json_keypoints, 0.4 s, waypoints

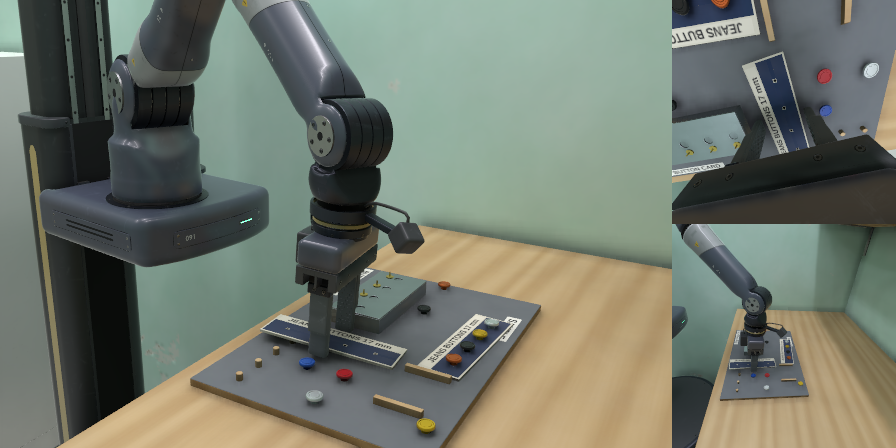R 530 -134 26, -7 -1 -100, 22 -98 0, 58. Camera 934 -668 355, -58 76 -29, 80 61 2
{"arm": {"points": [537.6, -132.2, 146.0, 521.2, -96.0, 26.3, 538.0, -171.9, 26.3]}}

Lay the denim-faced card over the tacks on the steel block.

{"arm": {"points": [537.4, -132.7, 146.2, 522.5, -102.5, 26.5, 536.6, -166.4, 26.5]}}
